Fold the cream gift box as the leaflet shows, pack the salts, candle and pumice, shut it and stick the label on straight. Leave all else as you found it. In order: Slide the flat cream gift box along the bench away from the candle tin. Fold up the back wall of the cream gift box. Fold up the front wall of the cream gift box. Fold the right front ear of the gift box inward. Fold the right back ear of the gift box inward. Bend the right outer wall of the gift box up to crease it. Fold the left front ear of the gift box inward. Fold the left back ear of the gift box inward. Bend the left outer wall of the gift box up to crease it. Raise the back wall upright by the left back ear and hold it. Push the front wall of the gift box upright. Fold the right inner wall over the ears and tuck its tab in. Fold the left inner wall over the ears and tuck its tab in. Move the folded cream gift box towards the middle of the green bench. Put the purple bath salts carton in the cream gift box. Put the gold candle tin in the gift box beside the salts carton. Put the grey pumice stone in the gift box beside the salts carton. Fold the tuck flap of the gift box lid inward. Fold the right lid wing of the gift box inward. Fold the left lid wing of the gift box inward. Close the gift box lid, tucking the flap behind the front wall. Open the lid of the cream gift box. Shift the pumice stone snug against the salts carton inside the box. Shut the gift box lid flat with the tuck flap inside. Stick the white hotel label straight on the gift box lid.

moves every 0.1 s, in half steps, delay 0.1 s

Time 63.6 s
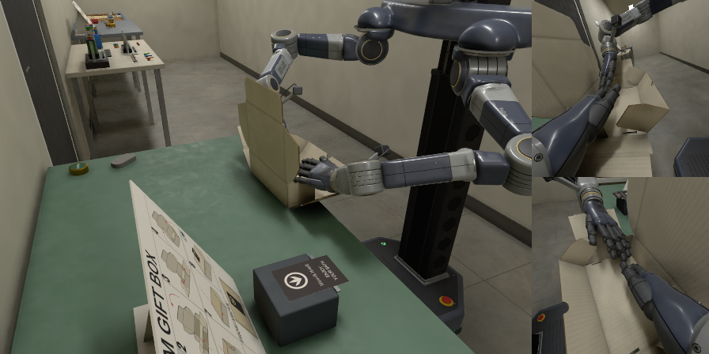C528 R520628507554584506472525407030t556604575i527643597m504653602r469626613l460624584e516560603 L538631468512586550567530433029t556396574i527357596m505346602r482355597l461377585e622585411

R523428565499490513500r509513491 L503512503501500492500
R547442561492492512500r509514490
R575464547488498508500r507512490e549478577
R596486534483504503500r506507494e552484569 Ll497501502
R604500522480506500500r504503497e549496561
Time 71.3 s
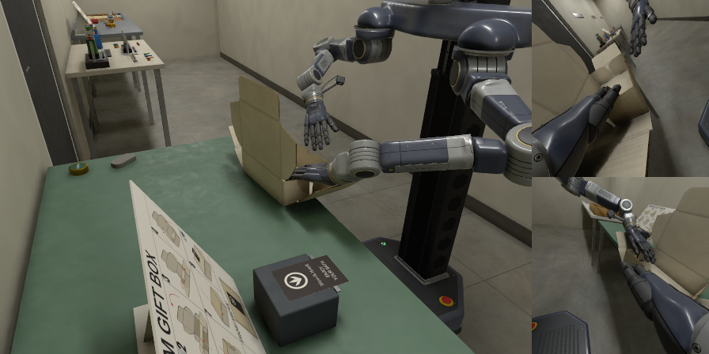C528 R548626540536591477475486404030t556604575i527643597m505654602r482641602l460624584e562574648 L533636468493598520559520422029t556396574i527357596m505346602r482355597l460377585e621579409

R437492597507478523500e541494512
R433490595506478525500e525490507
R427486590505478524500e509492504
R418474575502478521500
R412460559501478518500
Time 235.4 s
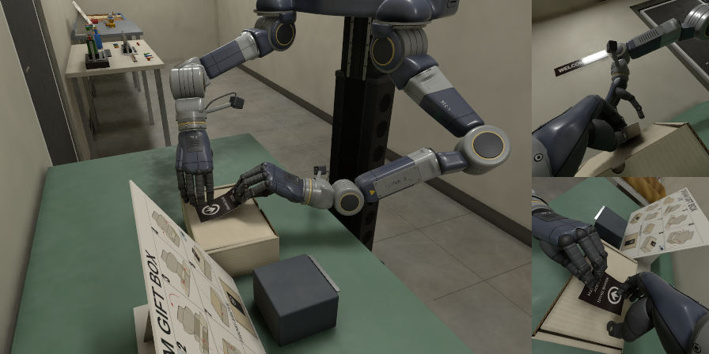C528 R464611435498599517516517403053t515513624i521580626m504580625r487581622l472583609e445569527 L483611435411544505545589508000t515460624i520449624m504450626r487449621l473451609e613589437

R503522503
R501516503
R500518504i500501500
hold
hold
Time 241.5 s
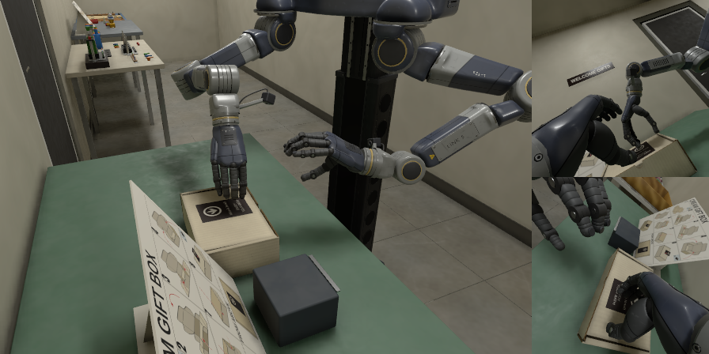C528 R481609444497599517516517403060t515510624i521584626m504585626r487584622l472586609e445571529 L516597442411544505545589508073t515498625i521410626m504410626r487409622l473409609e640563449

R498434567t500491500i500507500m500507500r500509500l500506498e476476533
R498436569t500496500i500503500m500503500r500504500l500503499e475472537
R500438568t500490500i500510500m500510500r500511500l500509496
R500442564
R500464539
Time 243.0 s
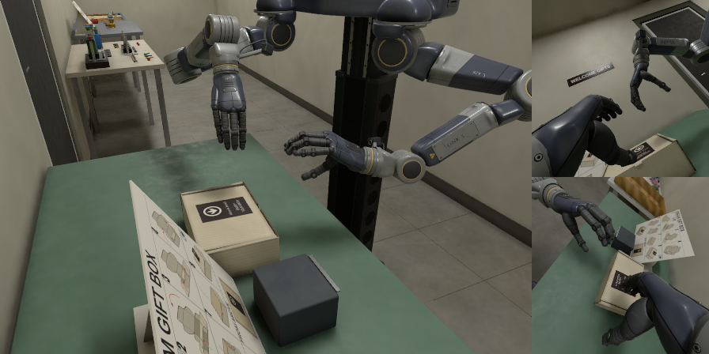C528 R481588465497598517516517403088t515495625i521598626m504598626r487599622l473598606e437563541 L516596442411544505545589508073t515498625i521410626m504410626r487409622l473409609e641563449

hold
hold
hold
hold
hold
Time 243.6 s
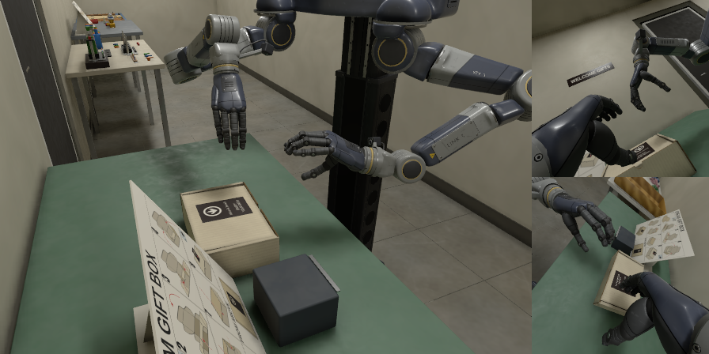C528 R481588465497598517516517403088t515495625i521598626m504598626r487599622l473598606e437563541 L516596442411544505545589508073t515498625i521410626m504410626r487409622l473409609e641563449

done
